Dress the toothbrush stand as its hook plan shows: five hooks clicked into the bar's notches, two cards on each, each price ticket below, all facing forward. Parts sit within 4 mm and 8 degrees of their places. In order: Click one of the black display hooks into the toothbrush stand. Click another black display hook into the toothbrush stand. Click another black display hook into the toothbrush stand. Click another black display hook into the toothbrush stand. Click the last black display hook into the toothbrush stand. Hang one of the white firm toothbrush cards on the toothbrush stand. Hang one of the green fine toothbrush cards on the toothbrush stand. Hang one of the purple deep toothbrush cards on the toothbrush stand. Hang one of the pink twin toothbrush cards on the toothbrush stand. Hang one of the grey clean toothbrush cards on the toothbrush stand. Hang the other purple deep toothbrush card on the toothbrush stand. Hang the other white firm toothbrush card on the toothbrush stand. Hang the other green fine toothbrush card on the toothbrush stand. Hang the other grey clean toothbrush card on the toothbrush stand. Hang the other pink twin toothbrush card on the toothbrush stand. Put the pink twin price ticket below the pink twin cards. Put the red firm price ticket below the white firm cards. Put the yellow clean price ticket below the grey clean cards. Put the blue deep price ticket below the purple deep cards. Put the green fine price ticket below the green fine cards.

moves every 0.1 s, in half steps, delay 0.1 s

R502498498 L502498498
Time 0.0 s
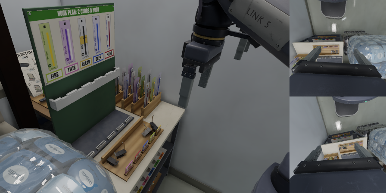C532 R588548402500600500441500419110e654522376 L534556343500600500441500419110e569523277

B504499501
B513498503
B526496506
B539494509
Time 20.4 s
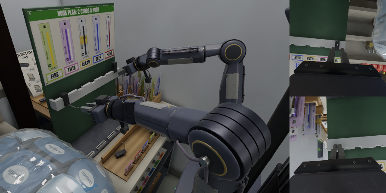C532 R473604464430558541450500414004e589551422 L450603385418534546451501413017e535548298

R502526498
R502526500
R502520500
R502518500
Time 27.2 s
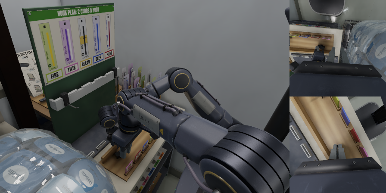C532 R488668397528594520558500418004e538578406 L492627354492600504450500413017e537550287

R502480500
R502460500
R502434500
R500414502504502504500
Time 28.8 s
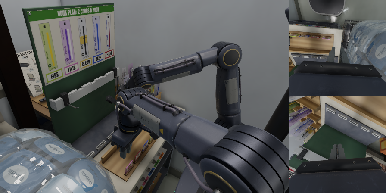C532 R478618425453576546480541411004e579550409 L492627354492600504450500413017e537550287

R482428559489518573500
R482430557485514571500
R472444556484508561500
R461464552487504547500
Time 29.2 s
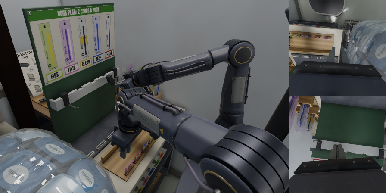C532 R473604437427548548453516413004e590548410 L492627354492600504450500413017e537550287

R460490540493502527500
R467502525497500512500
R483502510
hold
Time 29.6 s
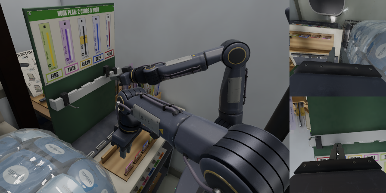C532 R465600446419534547450500413004e585549410 L491628354492600504450500413017e537550287

R502498500
hold
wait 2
R496506504
R489514507
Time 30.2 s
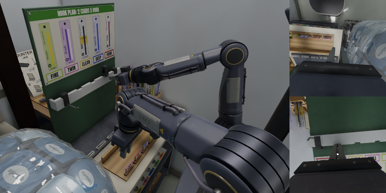C532 R465600446419534547450500413004e584549410 L492627354492600504450500413017e537550287

R491522505
R498524502
R502526500
R502524500
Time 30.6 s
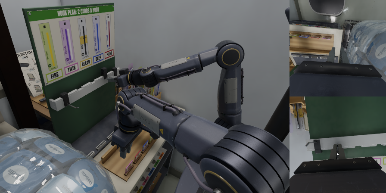C532 R463605447419534547450500413004e580550410 L492627354492600504450500413017e537550287

R500524500
R502520500
R500518500
R502514500
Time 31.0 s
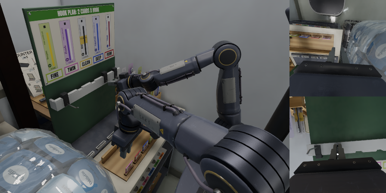C532 R463610447419534547450500413004e578551411 L492627354492600504450500413017e537550287

R502510500
hold
hold
R500502500
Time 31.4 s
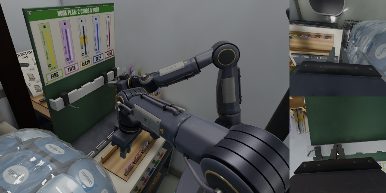C532 R463610447418534547450500413004e578551412 L492627354492600504450500413017e537550287

R500496500
hold
R500496500
hold
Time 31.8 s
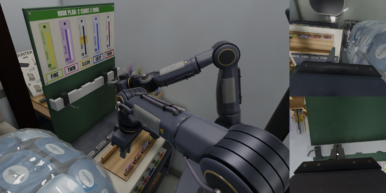C532 R463610447419534547450500413004e578551412 L492627354492600504450500413017e537550287

hold
hold
R502498500
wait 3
R502498498500500500514
R502498498500500500513
hold
hold
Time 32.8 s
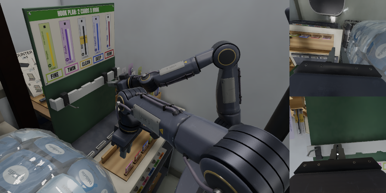C532 R463610447419534547450500413007e578551412 L492627354492600504450500413017e537550287

hold
hold
R506496497
R519490490
R538480480
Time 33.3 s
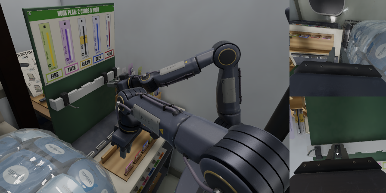C532 R464610447419534547450500413017e579551412 L492627354492600504450500413017e537550287

R559472468
R574474461507496495500
R582490464522492480500
R581510474538486464500
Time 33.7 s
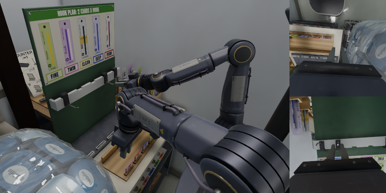C532 R476605440419535546452504412017e591548412 L492627354492600504450500413017e537550287

R569530489551478449500
R556542500556474441497
R554548503558470437507
R552546503554468439500
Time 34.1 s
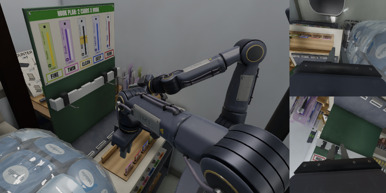C532 R490612438426546549476550417017e601548414 L492627354492600504450500413017e537550287

R552546503552466439500
R552548503550462439500
R552546503546460438500
R554546503546458436500
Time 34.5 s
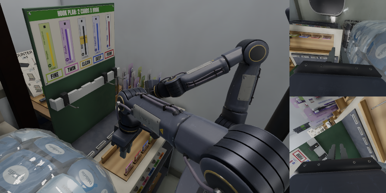C532 R500622439435557550523577441014e605548415 L492627354492600504450500413017e537550287

R552544501544456438500
R552544501540452440500
R554546501538450437500
R552544503536450439500
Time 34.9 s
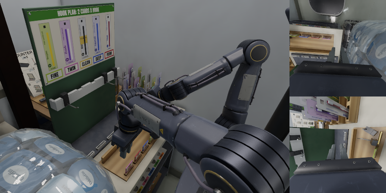C532 R511632440446568550569569480014e607548417 L492627354492600504450500413017e537550287

R552546503534446437500
R552546501530444439500
R554546501528444438500
R548548505524446442500
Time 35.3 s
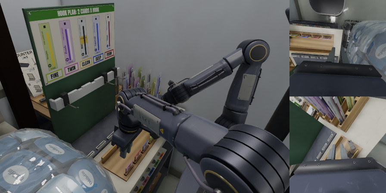C532 R521641440459577550591532525014e607549418 L492627354492600504450500413017e537550287

R531558515517456453500e461496488
R514560523511468469500
R500548522506482484500
R496530518
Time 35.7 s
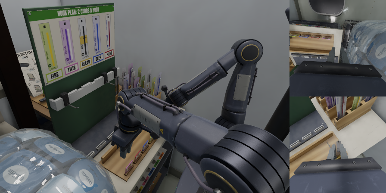C532 R526653444469581549585501553014e600548416 L492627354492600504450500413017e537550287

R497514510500500500500
hold
hold
hold
hold
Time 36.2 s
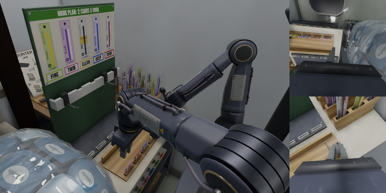C532 R526656446469582548584500554014e595549415 L492627354492600504450500413017e537550287

R495512506
R491524513
R488536521502500500500
R486540523
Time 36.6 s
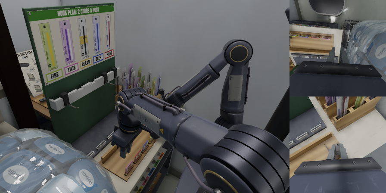C532 R524659448469582549584500554014e591549415 L492627354492600504450500413017e537550287

R486538519
R491528513500498500500
R497516508
R500504502500500502486
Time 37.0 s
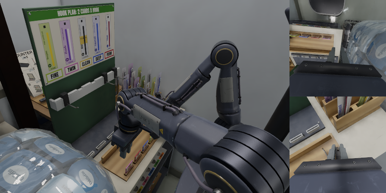C532 R522667451469581549584500554014e579551414 L492627354492600504450500413017e537550287

R500498500500500502500
R502498498
hold
hold
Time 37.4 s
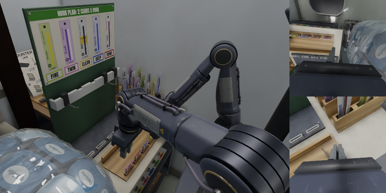C532 R521667452468581549584500554004e578552414 L492627354492600504450500413017e537550287

hold
R500496500
R500480500
R500458500
R500430500500502502500
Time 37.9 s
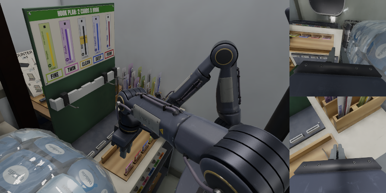C532 R521666452468581549584500554004e580551414 L492627354492600504450500413017e537550287

R496410498498506504500
R483402490490520517500
R464408480485536533500
R446420475477552546500
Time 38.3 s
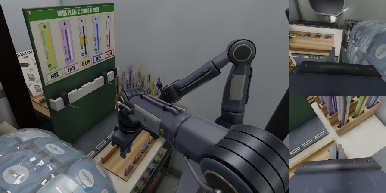C532 R520649451467581548587506549004e597549417 L492627354492600504450500413017e537550287

R436436472471560553500
R433442469466564557500
R433444467464564559500
R435444469462562557500e482496476
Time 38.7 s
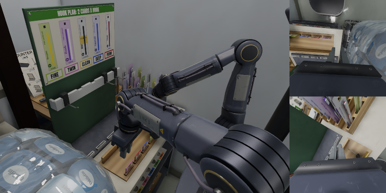C532 R507634445458577548589545506004e598548415 L492627354492600504450500413017e537550287

R435444469458562558500
R433442467456562560500
R433444469454560558500
R433444469452558558500
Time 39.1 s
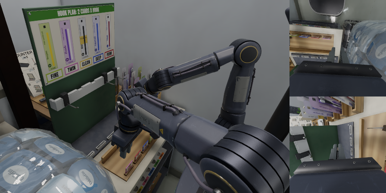C532 R493623439449572547556569455004e594548410 L492627354492600504450500413017e537550287

R433444469448556557500
R433442467446554557500
R435442467446552557500
R437444470444552555500
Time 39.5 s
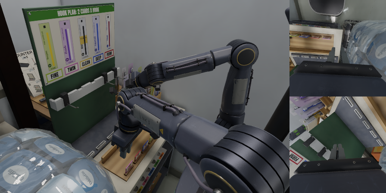C532 R479612432439566544502557418004e589548405 L492627354492600504450500413017e537550287

R433444469442550555500
R429456483449542545500
R426472495458532536500
R439490510476518524500
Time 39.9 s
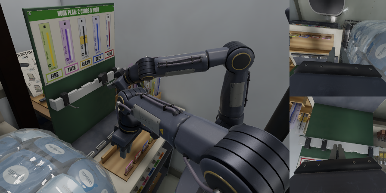C532 R465601426431559542458515410004e581549398 L492627354492600504450500413017e537550287

R460504516491506509500
R483506512
hold
hold
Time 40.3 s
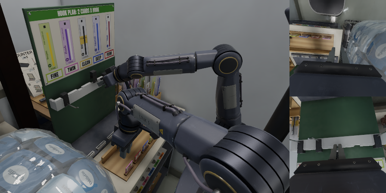C532 R455601428429558541450500414004e573552397 L492627354492600504450500413017e537550287

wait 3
R502498500
R500502502
R495512508500500502500
R495520508
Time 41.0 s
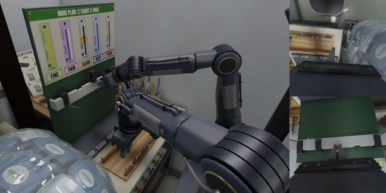C532 R455601429429558541450500413004e573552397 L492627354492600504450500413017e537550287

R499524506
R502524500
R500526500
R500524500498502500500
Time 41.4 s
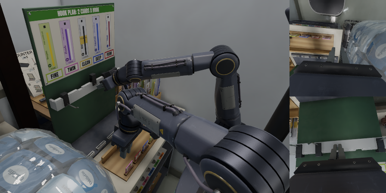C532 R454606430429557541450500413004e571553396 L492627354492600504450500413017e537550287

R502520502
R502520502500500500500
R502518502
R502512500
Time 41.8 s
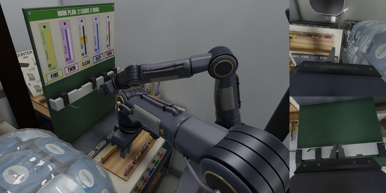C532 R454611430429557541450499414004e569553395 L492627354492600504450500413017e537550287

hold
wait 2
R502502502
R502496502
R502494502
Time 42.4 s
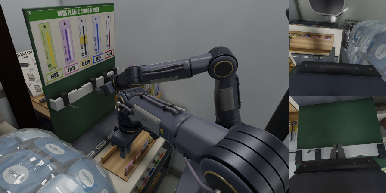C532 R454611430429557541450499414004e569553394 L492628354492600504450500413017e537550287

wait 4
R502498500500500500500
hold
hold
hold
R502498500500500500514
R502498500500500500513
hold
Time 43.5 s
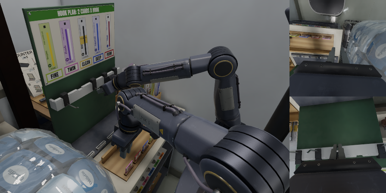C532 R454611429429558541450500414004e569553395 L492627354492600504450500413017e537550287

hold
hold
hold
R506494497
R517484492
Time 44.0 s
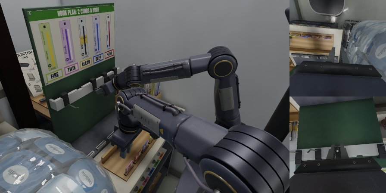C532 R454611430429558541450500414017e569553395 L492627354492600504450500413017e537550287

R532472485
R551458473
R567458468498500496516
R585478474489502485500
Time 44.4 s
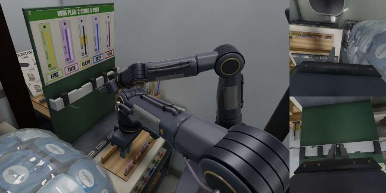C532 R459606426429558541450500414017e576551395 L492627354492600504450500413017e537550287

R593512491479502472500
R590550509470502461500
R588574523465502452500
R584582524465502448500
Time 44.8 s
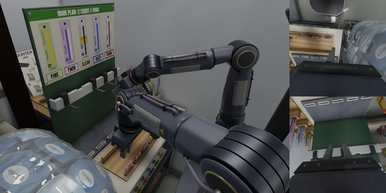C532 R477607424441574533449497414033e588548403 L492627354492600504450500413017e537550287

R584580524465502448500
R586578523463502448500
R588578525463504446500
R588576525465504446500
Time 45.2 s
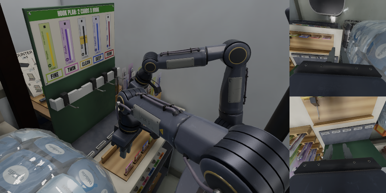C532 R494624429472595513446496416033e585549411 L492627354492600504450500413017e537550287

R586574523467504447500
R586572523467504447500
R579570518470502453500
R565574510479502466500
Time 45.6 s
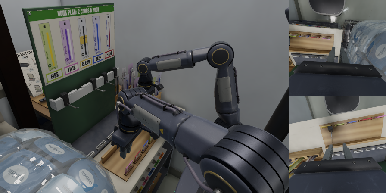C532 R511640434510599489442497418033e575554418 L492627354492600504450500413017e537550287

R546568499488502481500
R529552493495500491500
R515532493
R506516497
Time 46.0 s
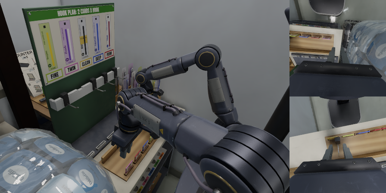C532 R522653435527594478441498419033e568558422 L492627354492600504450500413017e537550287

hold
hold
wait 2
R507508495
R513520489
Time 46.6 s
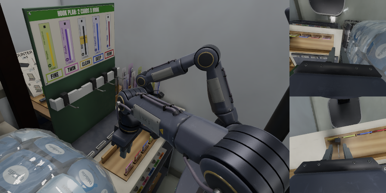C532 R522656435527594479441499419033e567559422 L492627354492600504450500413017e537550287

R517534488
R517540488
R515540489500500498500
R511530491e484506494
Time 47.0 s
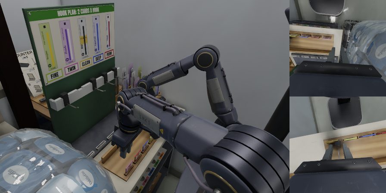C532 R525662433527594479441499419033e566559422 L492627354492600504450500413017e537550287

R507518495
R504506498500500502467
hold
hold
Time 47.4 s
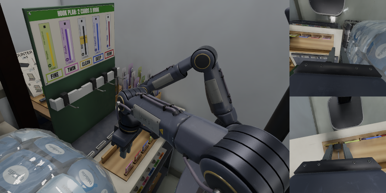C532 R526667432528594479441499419033e564560421 L492627354492600504450500413017e537550287

hold
R500496498
R500480498
R500458498
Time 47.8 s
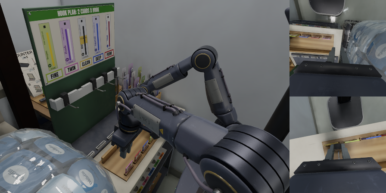C532 R526666432527594479441499419023e565560421 L492627354492600504450500413017e537550287

R500430500502498500500
R496412500500494502500
R478402494499476512500
R461410488496454522500
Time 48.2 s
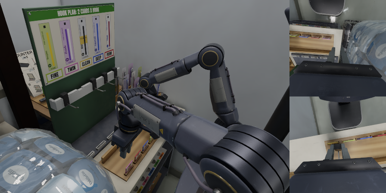C532 R526653432527594480443499418023e572556420 L492627354492600504450500413017e537550287

R443422484497434528500
R431438483499422532500
R426444481503416534500
R426446481505416533500
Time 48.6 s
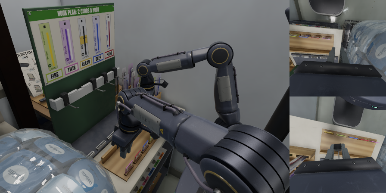C532 R515637429516598487483490402023e577554419 L492627354492600504450500413017e537550287

R426446481509414531500
R424446480513412529500
R426446481518414526500
R426444481522414524500
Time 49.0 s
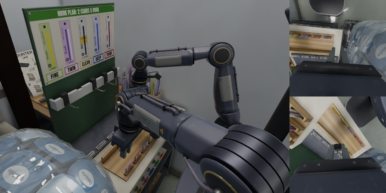C532 R499626425499600497545498411023e576554419 L492627354492600504450500413017e537550287

R425444483526414521500
R427446483528416519500e476506484
R426444481531416515500
R428444481535416513500
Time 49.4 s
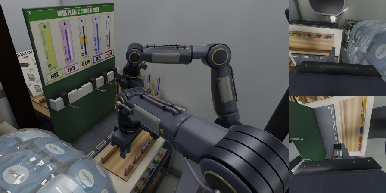C532 R483615421482598509587520455023e572555416 L492627354492600504450500413017e537550287

R426442481539418512500
R428442481541420510500
R428442481546420507500
R427442483550422505500
